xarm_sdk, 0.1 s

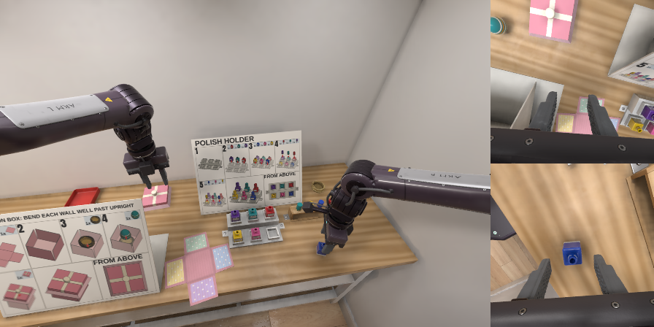R 407 -313 77, 0 1 -100, 93 -37 0, 56. L 609 205 214, 0 0 -100, 17 -99 0, 40. Base. Camera 138 -14 697, 73 -10 -68, -14 -99 0
right.set_servo_cartesian([407.0, -313.0, 76.9, 180.0, -0.3, 68.5])
right.set_gripper_position(436)
left.set_servo_cartesian([609.1, 204.5, 214.5, -180.0, -0.1, 9.9])
left.set_gripper_position(310)
base.move(0.0, 0.0, 0.0)

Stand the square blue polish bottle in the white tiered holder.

right.set_servo_cartesian([405.4, -317.6, 71.4, 179.9, 0.1, 67.8])
left.set_servo_cartesian([609.7, 204.9, 213.9, -180.0, -0.1, 9.9])
base.move(0.2, 0.1, 0.0)
